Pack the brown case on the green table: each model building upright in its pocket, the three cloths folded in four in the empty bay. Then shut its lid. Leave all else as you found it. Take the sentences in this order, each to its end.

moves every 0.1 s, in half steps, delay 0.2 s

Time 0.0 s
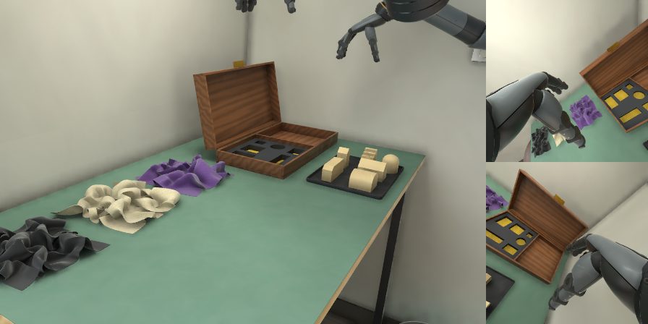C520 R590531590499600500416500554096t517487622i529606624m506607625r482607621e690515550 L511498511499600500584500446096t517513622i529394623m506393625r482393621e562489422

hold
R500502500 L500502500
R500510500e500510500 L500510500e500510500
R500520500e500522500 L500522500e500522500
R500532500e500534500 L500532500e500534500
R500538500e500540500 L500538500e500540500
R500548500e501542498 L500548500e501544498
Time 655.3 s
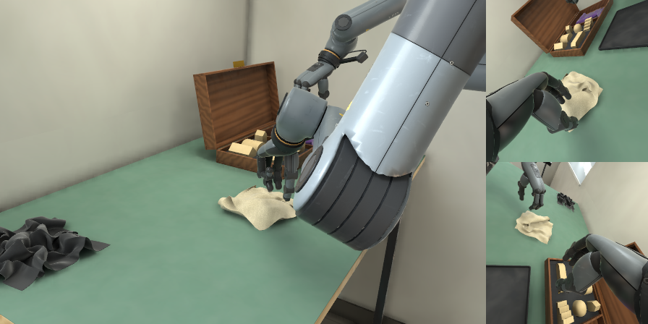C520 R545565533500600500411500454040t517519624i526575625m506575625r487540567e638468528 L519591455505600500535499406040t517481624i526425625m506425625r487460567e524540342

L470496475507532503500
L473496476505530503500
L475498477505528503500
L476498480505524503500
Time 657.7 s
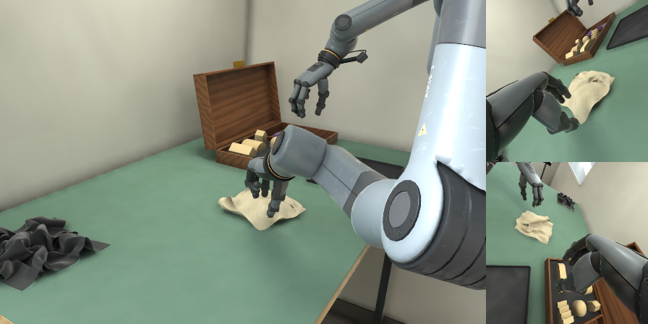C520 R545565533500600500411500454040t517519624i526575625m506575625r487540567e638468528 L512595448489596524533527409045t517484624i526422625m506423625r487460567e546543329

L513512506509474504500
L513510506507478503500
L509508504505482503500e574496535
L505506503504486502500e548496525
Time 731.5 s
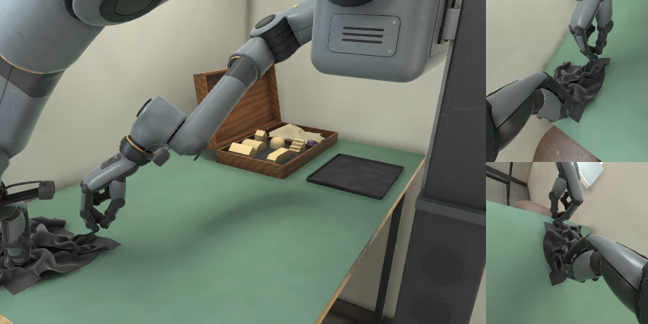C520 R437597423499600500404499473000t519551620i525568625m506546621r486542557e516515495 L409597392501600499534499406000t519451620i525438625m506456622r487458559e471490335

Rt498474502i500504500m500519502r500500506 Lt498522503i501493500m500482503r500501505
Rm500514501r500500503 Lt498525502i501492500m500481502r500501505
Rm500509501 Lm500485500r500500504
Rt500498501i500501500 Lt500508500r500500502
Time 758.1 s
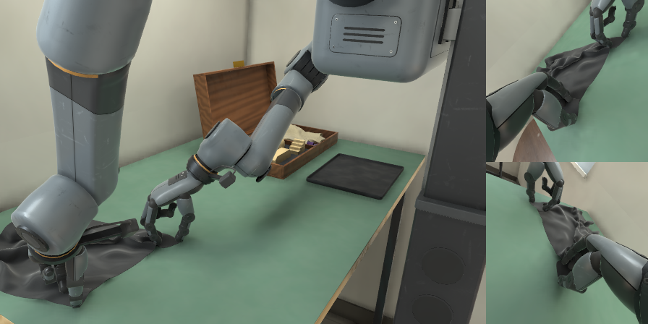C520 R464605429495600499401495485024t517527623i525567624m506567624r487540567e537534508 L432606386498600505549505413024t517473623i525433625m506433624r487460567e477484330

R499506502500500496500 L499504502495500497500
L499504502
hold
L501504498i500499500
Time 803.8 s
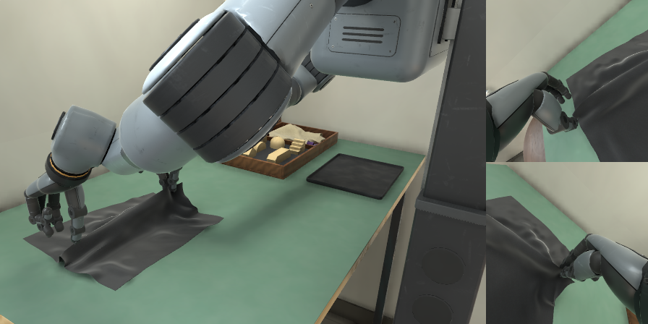C520 R459592462501600498415502553000t516541625i524553626m506551626r486543556e544534516 L422593410502600499585498447042t517482623i526424625m506424624r487460567e493515329

L498512510501500503500
L499516513503500504500
L500518513
L499520511
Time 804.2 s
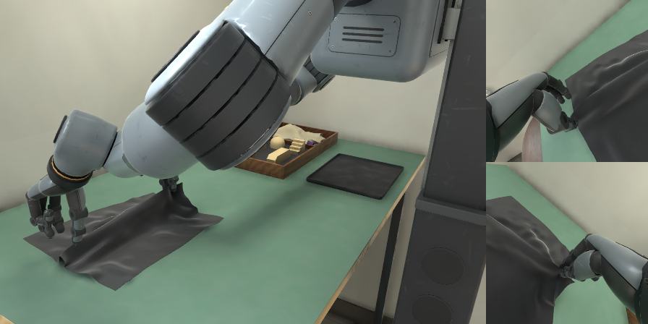C520 R459592462501600498415502553000t516541625i524553626m506551626r486543556e544534516 L421596411501600499585499447042t517482623i526424625m506424624r487460567e493517331

L499524506
L501526503
L501526503
L500524500
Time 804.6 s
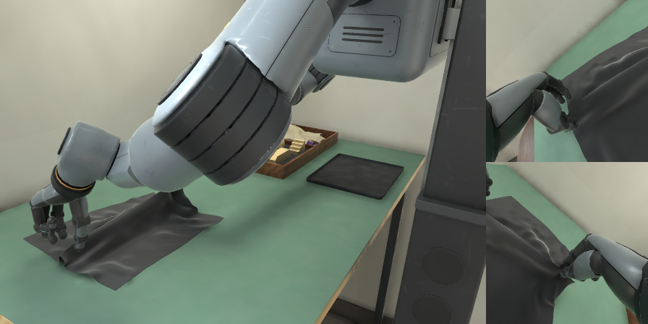C520 R459592462501600498415502553000t516541625i524553626m506551626r486543556e544534516 L421600413501600500585499447042t517482623i526424625m506424624r487460567e494521333

L500520500
L500514500
L499508502
hold
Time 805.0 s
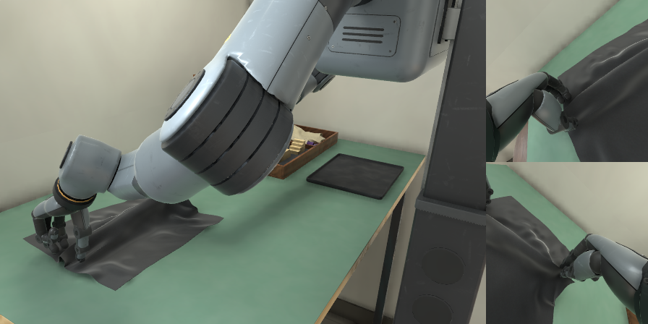C520 R459592462501600498415502553000t516541625i524553626m506551626r486543556e544534516 L421605413501600500585499447042t517482623i526424625m506424624r487460567e495524335

hold
Lt500498500i500502500m500501500
Lt500495500i499505500m500505500
Lt500495500i499506500
Lt500496500i499506500m500505500
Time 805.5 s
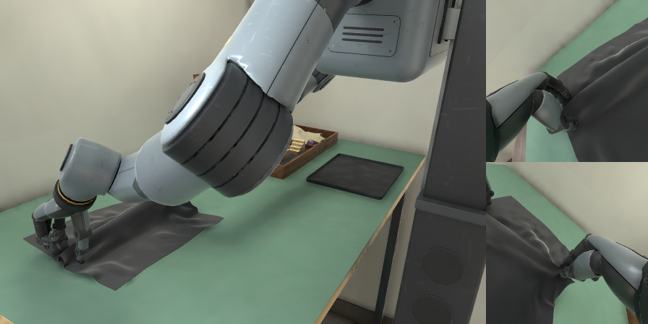C520 R459592462501600498415502553000t516541625i524553626m506551626r486543556e544534516 L421606413500600500585500447040t517481623i526425625m506424624r487460567e495525336

Lt500496500i499506500m500505500
Li499506500
Lt500496500i499506500m500505500
Lt500496500i499506500m500505500
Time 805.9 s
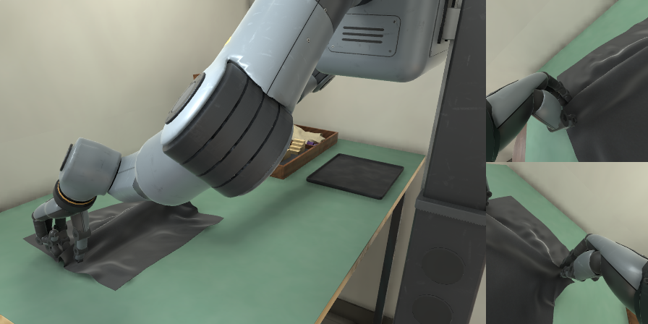C520 R459592462501600498415502553000t516541625i524553626m506551626r486543556e544534516 L421606413500600500585500447027t517476623i525433625m506431624r487460567e495525336

Lt500496500i499506500m500505500
Lt500496500i499506499m500505500
Lt500496500i499507499m500505500
Lt500496500i499506500m500505500
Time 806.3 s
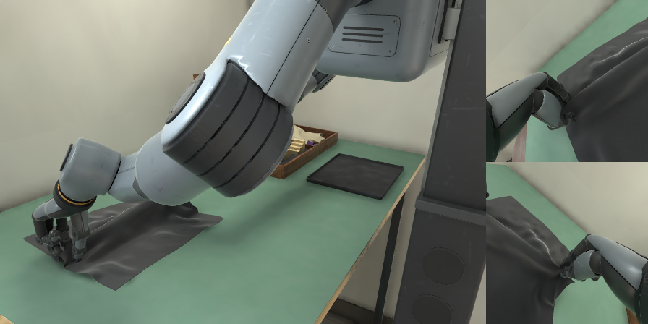C520 R459592462501600498415502553000t516541625i524553626m506551626r486543556e544534516 L421606413501600500585500447017t517472624i525440625m506437624r487460567e495525336

Lt500495500m500505500
Lt500495500i500505500m500505500
Lt500495500i499506499m500505500
Lt500495500m500505500
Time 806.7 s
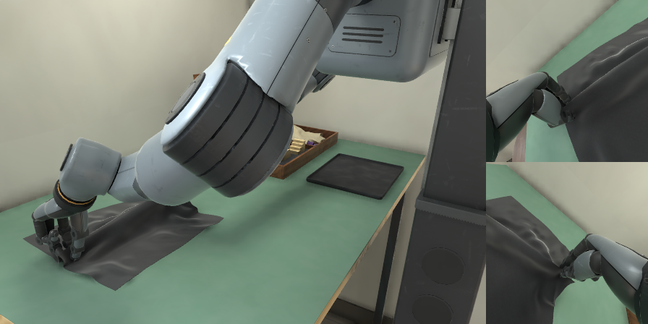C520 R459592462501600498415502553000t516541625i524553626m506551626r486543556e544534516 L421606413500600500585500447005t517467624i524447625m506443625r487460567e495525336

Lt500494500m500505500
Lt500493500m500506500
Lt501494498m500503499
Lt502481494i499510496m500508496r500500498
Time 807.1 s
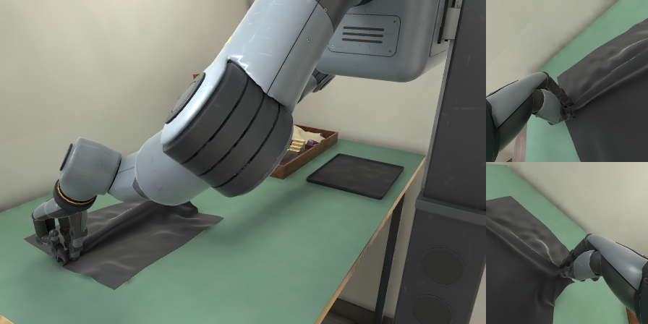C520 R459592462501600498415502553000t516541625i524553626m506551626r486543556e544534516 L421606413500600500585500447000t516465625i524449625m506448625r487460567e495525336

Lt504471488i499516493m500513492r500500497
Lt505466485i499518492m500515491
Lr500500497
Lr500500497
hold
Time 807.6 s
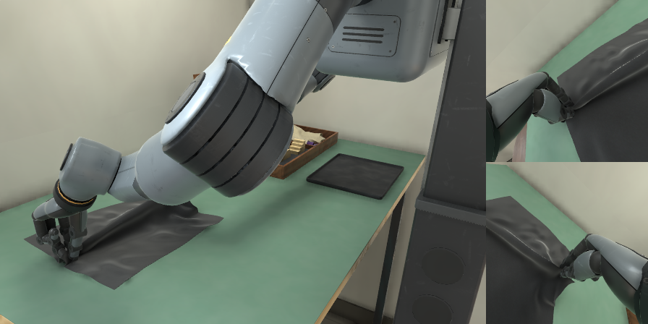C520 R459592462501600498415502553000t516541625i524553626m506551626r486543556e544534516 L421606413500600500585500447000t516464625i524449625m506451625r487460564e495525336

Lr500500497
hold
Lr500499497
hold
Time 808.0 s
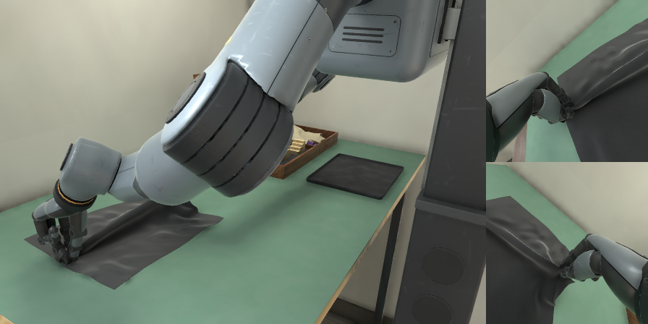C520 R459592462501600498415502553000t516541625i524553626m506551626r486543556e544534516 L421606413500600500585500447000t516463625i524449625m506451624r487460560e495525336

Lr500499498
Lr500499498
hold
Lr500499499
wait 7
L501494498
L502486496
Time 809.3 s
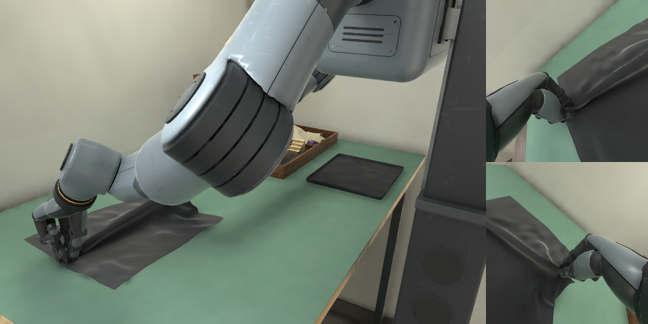C520 R459592462501600498415502553000t516541625i524553626m506551626r486543556e544534516 L421606413500600500585500447000t516463625i524449625m506451624r486457556e495525336

L500478496
L501472494
L502470492
L503468495
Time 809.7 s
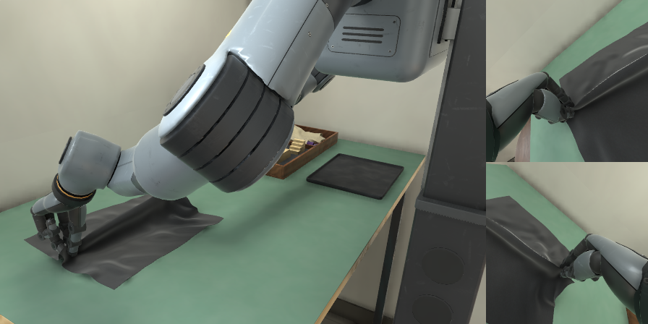C520 R459592462501600498415502553000t516541625i524553626m506551626r486543556e544534516 L421602413500600500585500447000t516463625i524448625m506451624r486457556e495523334

L503468495
L501472494e493474486
L501476494e493476488
L500482496
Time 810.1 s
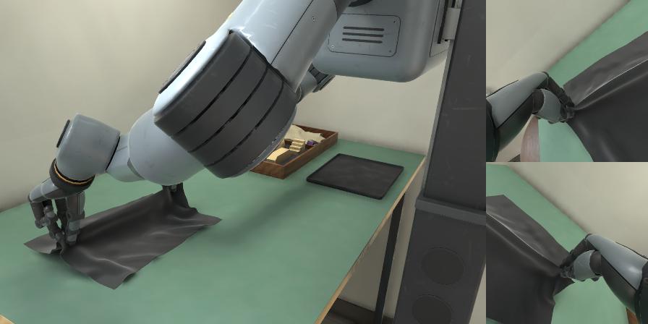C520 R459592462501600498415502553000t516541625i524553626m506551626r486543556e544534516 L422595411500600500585500447000t516463625i524448625m506451624r486457556e494519331

hold
L500496500
hold
hold
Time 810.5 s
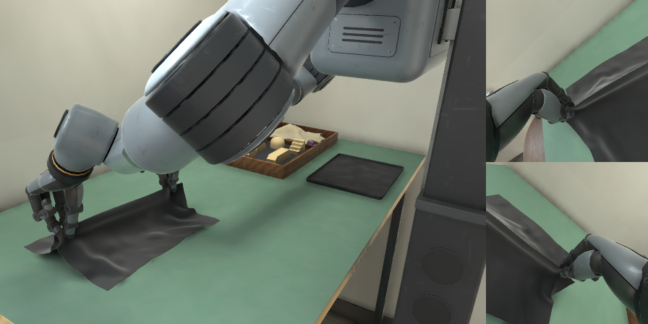C520 R459592462501600498415502553000t516541625i524553626m506551626r486543556e544534516 L422593411500600500585500447000t516463624i524448625m506451624r486457556e493515329

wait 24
R500496500 L500496500
R500490500 L500490500
R499484502 L500484500
R497480501 L500480500
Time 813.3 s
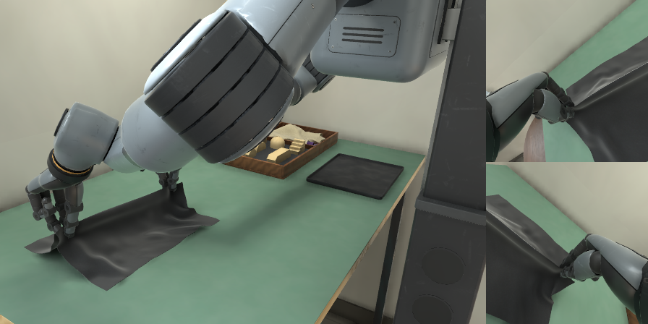C520 R459591462501600498415502553000t516541625i524553626m506551626r486543556e544534516 L422592411500600500585500447000t516463624i524448625m506451624r486457556e493515329

R497474501 L498474499
R497470501502500501500 L498470499
R495464502 L500466500
R495460502 L500460500
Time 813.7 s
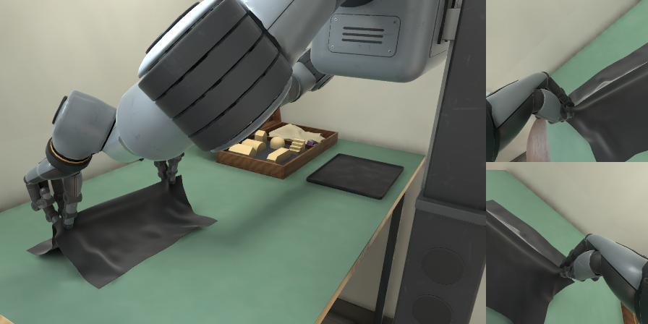C520 R459586462501600498415502553000t516541625i524553626m506551626r486543556e543534516 L421587411500600500585500447000t516463624i524448625m506451624r486457556e493512328

R494458504e489486508 L499458502
R495458506502500501500e489486510 L500460504
R497460507e491488509 L498458508
R496460509 L498460508
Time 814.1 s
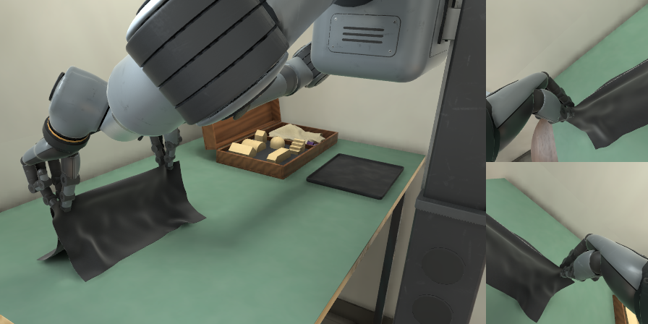C520 R458578463500600499415501553000t516541625i524553626m506551626r486543556e542532517 L421578411500600500585500447000t516463624i524448625m506451624r486457556e491507326

R495460511 L497460512
R496460514 L498460514
R497462516 L497462516
R498464519 L498466519
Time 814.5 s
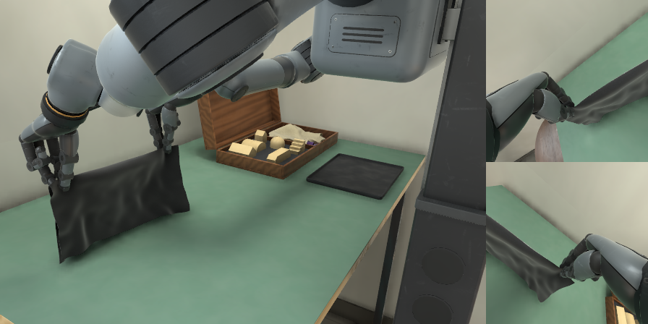C520 R457569465500600500415500553000t516541625i524553626m506551626r486543556e540529519 L421570413500600500585500447000t516463624i524448625m506451624r486457556e489502325

R498472523 L498472523
R498480528 L500480529
R500486533 L499488535
R502492538 L499494539
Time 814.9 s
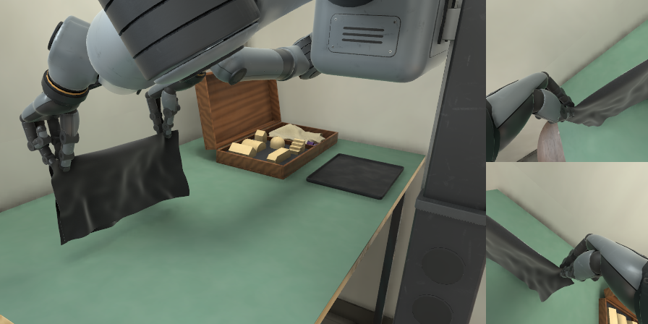C520 R456562470500600500415500553000t516541625i524553626m506551626r486543556e540528522 L420563418500600500585500447000t516463624i524448625m506451624r486457556e486500326

R500498542e517488526 L500496542
R499500544 L500498542
R500500542 L500500542
R500500542 L500500542
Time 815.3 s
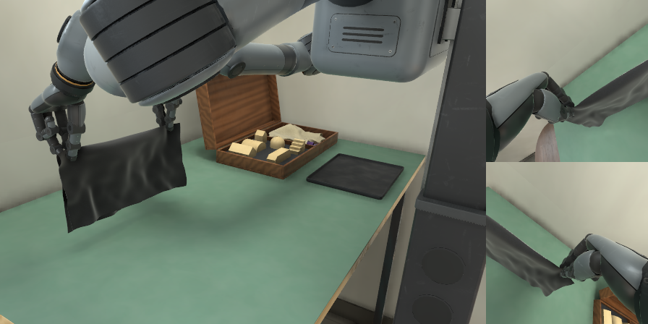C520 R456561478500600500415500553000t516541625i524553626m506551626r486543556e543526527 L420562426500600500585500447000t516463624i524448625m506451624r486457556e482505331

R500498542 L500498542
R502500543 L500498542
R502500543 L500500542499502502500
R501500540 L501500540
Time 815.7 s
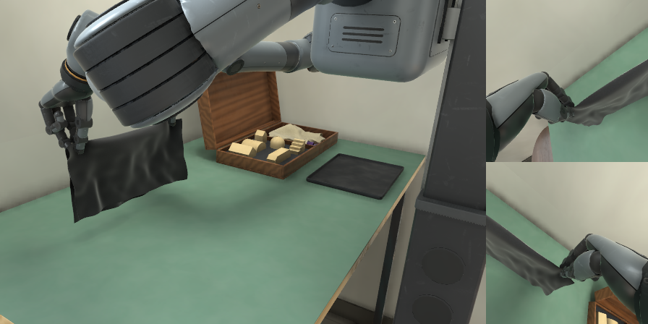C520 R456561487500600500415500553000t516541625i524553626m506551626r486543556e548524531 L420562436501600500585500447000t516463624i524448625m506451624r486457556e478511338

R500500538 L501500536
R500498533 L501498531
R501498527 L501498527
R501500521 L501500522
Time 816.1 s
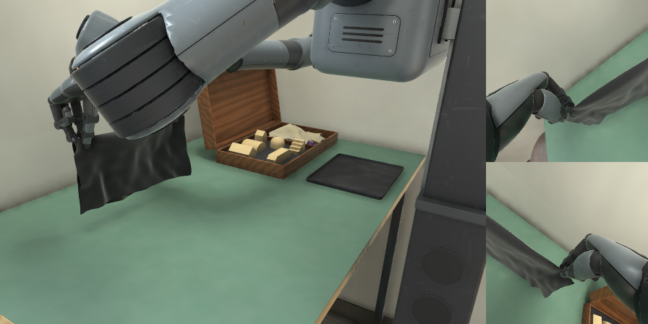C520 R456561496500600500415500553000t516541625i524553626m506551626r486543556e552523535 L420562444500600500584500446000t516463624i524448625m506451624r486457556e474516345

R500500518e506492510 L500500518
R500500513e503492508 L501500512
hold
L499498502
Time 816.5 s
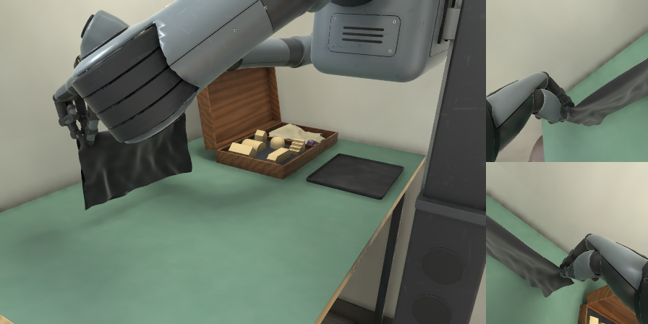C520 R456561501500600500415500553000t516541625i524553626m506551626r486543556e554521537 L420562449500600500584500446000t516463624i524448625m506451624r486457556e472518350

hold
L500500500
hold
hold
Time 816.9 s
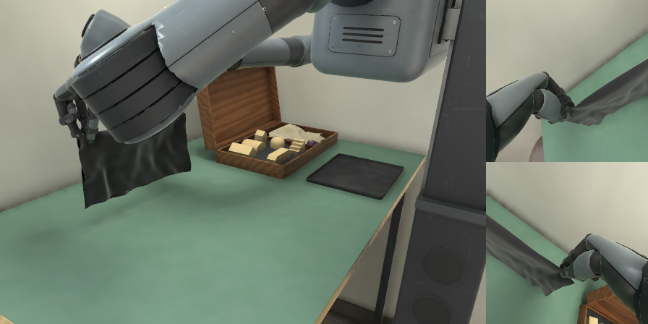C520 R456561501500600500415500553000t516541625i524553626m506551626r486543556e554521537 L420562449500600500584500446000t516463624i524448625m506451624r486457556e472518350

hold
hold
hold
hold
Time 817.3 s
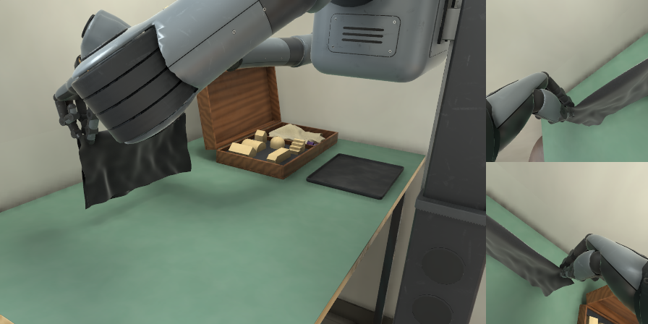C520 R456561501500600500415500553000t516541625i524553626m506551626r486543556e554521537 L420562449500600500584500446000t516463624i524448625m506451624r486457556e472519350

hold
hold
hold
hold
hold
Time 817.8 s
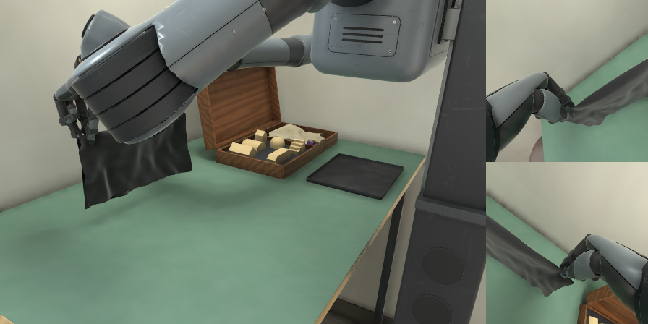C520 R456561501500600500415500553000t516541625i524553626m506551626r486543556e554521537 L420562449500600500584500446000t516463624i524448625m506451624r486457556e472519350

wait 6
R503500499 L504500497
R506500496 L506500496
R509498495 L509498495e500492491
R511498494498500499500 L511498492
R512500493 L513498491499500497500
R514500489 L515498492
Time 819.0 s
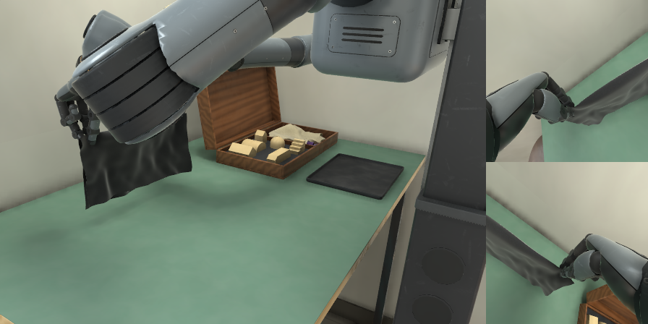C520 R457561500500600500415500553000t516541625i524553626m506551626r486543556e555521538 L421562448500600500584500446000t516463624i524448625m506451624r486457556e472518349

R517500488501500498500 L516500490
R519498489499500497500 L518500486
R522498486 L520498485498500499500
R523498484 L522498486
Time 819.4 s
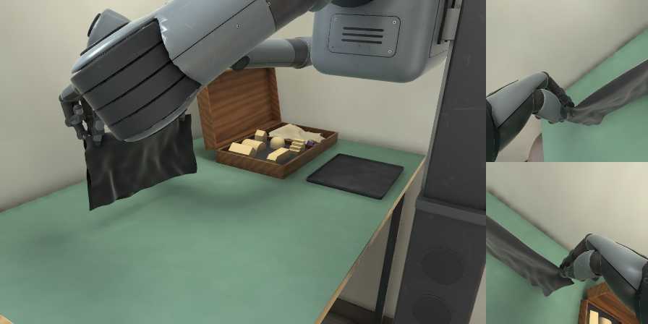C520 R460561498501600500415501553000t516541625i524553626m506551626r486543556e556522538 L425562446501600499584499446000t516463624i524448625m506451624r486457556e473517347

R525500485499500497500 L525498485499500497500
R527500484 L528500482
R529500481499500497500e510500502 L528500482499500497500
R531500481499500497500 L531498481
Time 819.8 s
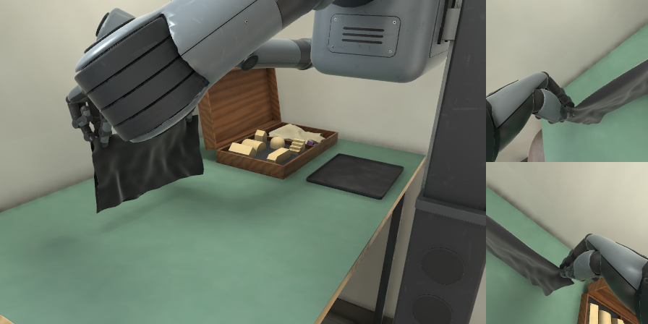C520 R465561495502600499415502553000t516541625i524553626m506551626r486543556e559523538 L429561443502600499584498446000t516463624i524448625m506451624r486457556e475516343

R531498481499500497500 L532498480499500497500
R532498480499500497500 L532498480
R530500479499500497500 L529500481496500498500
R530502479497500496500 L529502481497500496500
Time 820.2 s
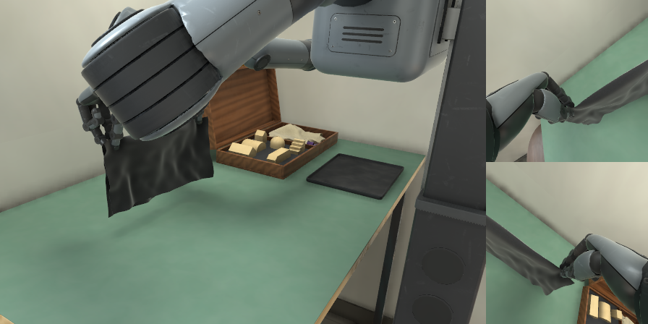C520 R472560491503600498415504553000t516541625i524553626m506551626r486543556e561524538 L436561439503600498584496446000t516463624i524448625m506451624r486457556e479514339

R531504481 L531504481
R531506481500500496500 L531504481497500496500
R531506481498500495500 L529504481
R529506481e509502500 L529506481497500496500
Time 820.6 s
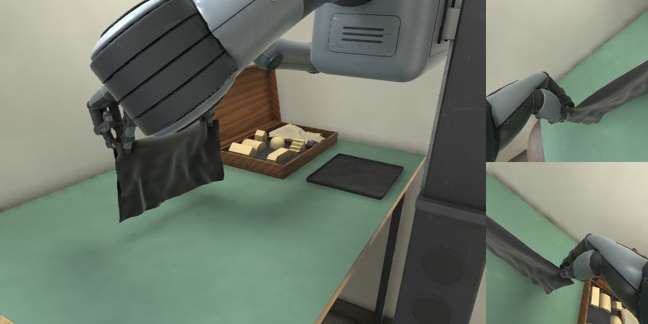C520 R478561487505600496416506553000t516541625i524553626m506551626r486543556e564526537 L443561435505600497584494446000t516463624i524448625m506451624r486457556e483512334

R529506481499500497500 L531506481
R528508482497500496500 L528508482497500496500
R522514486497500496500 L521514488
R511520494499500497500 L510520494499500497500
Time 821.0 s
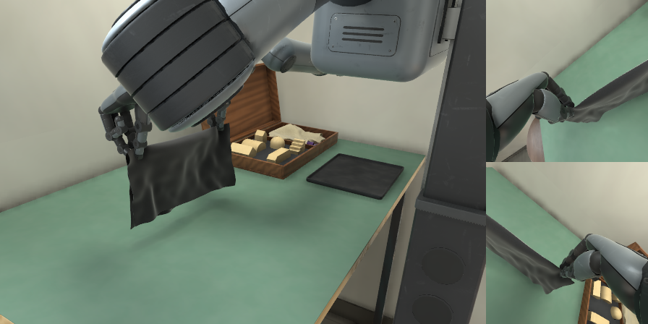C520 R485562483507600496416509553000t516541625i524553626m506551626r486543556e566527537 L449563431507600495584492447000t516463624i524448625m506451624r486457556e486509331

R500528500499500497500 L500528500499500497500
R493534506 L494534504497500496500
R489532508499500497500 L487532509
R486530511497500496500 L484528510499500497500
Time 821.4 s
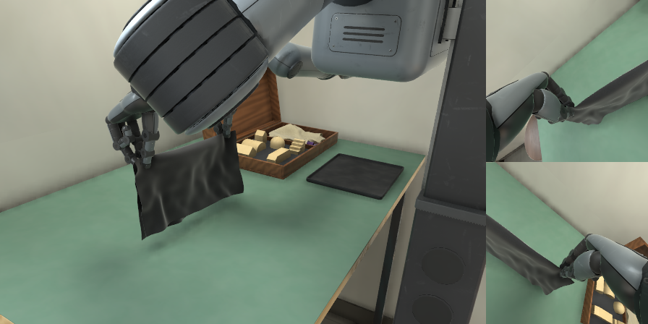C520 R488566481509599494416511553000t516541625i524553626m506551626r486543556e568528536 L452567429509599494584489447000t516463624i524448625m506451624r486457556e488510330

R481526513 L481526511499500497500
R478526514498500499500 L478526514499500497500
R477524516498500499500 L477526516
R477524516499500497500e489496504 L477524516499500497500
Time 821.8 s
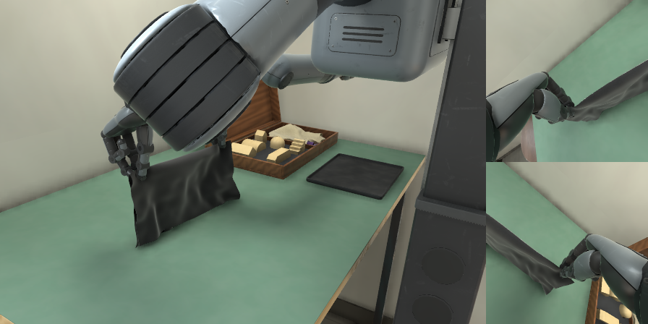C520 R485573483512599493416514553000t516541625i524553626m506551626r486543556e568529535 L449574431511599493584487447000t516463624i524448625m506451624r486457556e486514333

R477524516499500497500 L478524514
R477524516 L478524514498500499500
R477522516498500499500 L477524516499500497500
R477522516497500496500 L476520518499500497500
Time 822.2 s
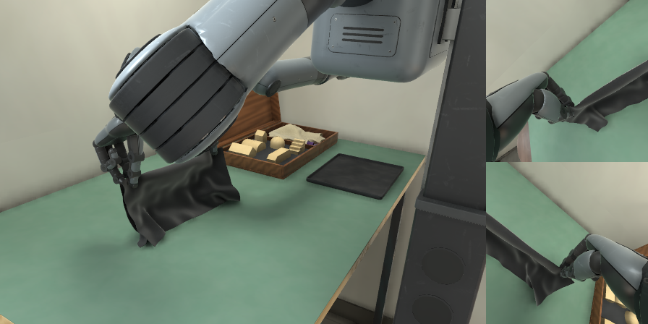C520 R480579486514599492416516553000t516541625i524553626m506551626r486543556e565529535 L444579434513599492583485447000t516463624i524448625m506451624r486457556e484519338

R476522518 L475522515497500496500
R474522517499500497500 L475522515
R474522517497500496500 L475522515499500497500
R476520518 L475522515499500497500
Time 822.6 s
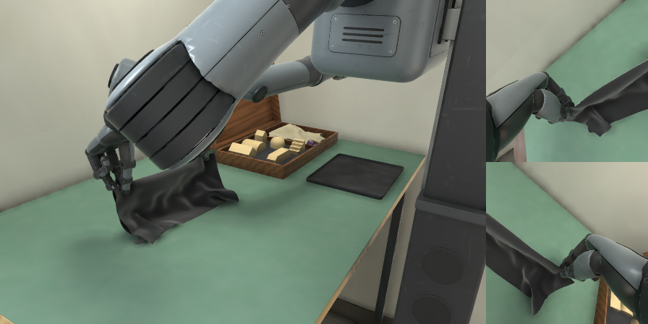C520 R475584489516598491417518552000t516541625i524553626m506551626r486543556e563529534 L439584437515598490583482448000t516463624i524448625m506451624r486457556e481522344

R477520516498500499500 L477522516499500497500
R476522518499500497500 L476522518497500496500
R474522517497500496500e481496498 L474522517
R474520517e481494498 L473520514499500497500
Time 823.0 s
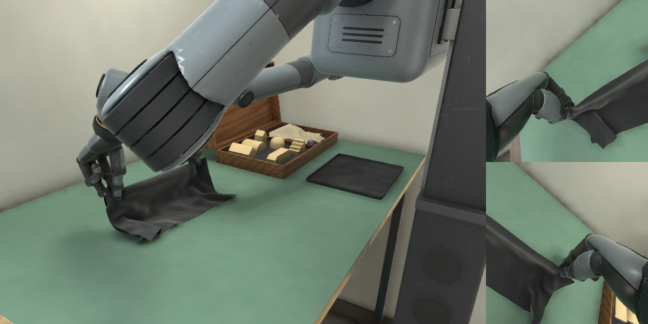C520 R469588493518598489417521552000t516541625i524553626m506551626r486543556e560529533 L433589441518598489583479448000t516463624i524448625m506451624r486457556e478525349

R474520517497500496500 L475520515497500496500
R474520517497500496500 L475520515497500496500
R477520516497500496500 L477520516497500496500
R479518517497502496500 L477518516497500496500
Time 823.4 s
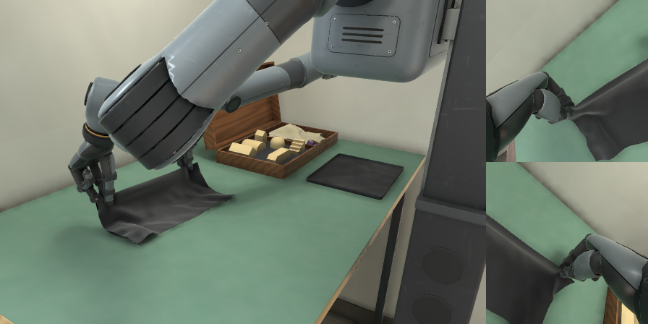C520 R464593496521597487418524551000t516541625i524553626m506551626r486543556e555528532 L428594444521597487582476448000t516463624i524448625m506451624r486457556e475527356

R480516515 L478518514
R481514513499500497500 L481516513499500497500
R483514512497500496500 L483514512497500496500
R484512510497500496500 L484512510497500496500
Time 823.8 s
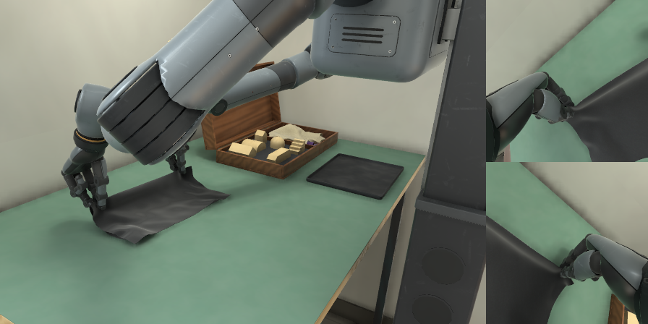C520 R459598499523596485419528552000t516541625i524553626m506551626r486543556e551528529 L423598447523596485581472449000t516463624i524448625m506451624r486457556e473528363

R484512510497500496500 L485512508499500497500
R487510509497500496500 L488512507497500496500
R490508506499500497500 L489508506497500496500
R493508506499500497500 L491506505497500496500
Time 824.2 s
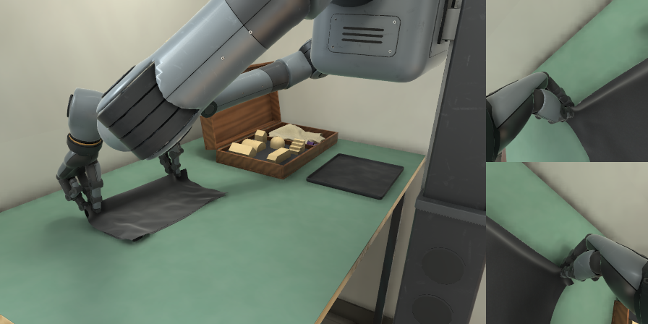C520 R455601501527595483420531551000t516541625i524553626m506551626r486543556e547528527 L419601450526595484581469449000t516463624i524448625m506451624r486457556e471529368

R493506506499500497500 L493506506
R493504506 L494506504
R496502503498500499500
hold
